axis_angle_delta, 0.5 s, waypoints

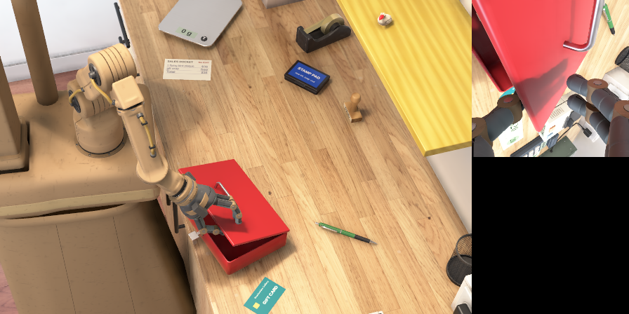R 315 -274 123, 65 -17 -74, 75 29 59, 27, tips 0 -22 122, 10 20 123, -10 20 123. Camera 164 -1184 1518, 11 61 -78, 99 -15 2

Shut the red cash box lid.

position: -1.6 -0.8 -3.7; rotation: 0.77 -0.02 0.63 11.8; gripper: 2.7; thumb: 0.0 0.1 -0.1; index: 0.0 0.1 0.0; middle: 0.0 0.0 0.0
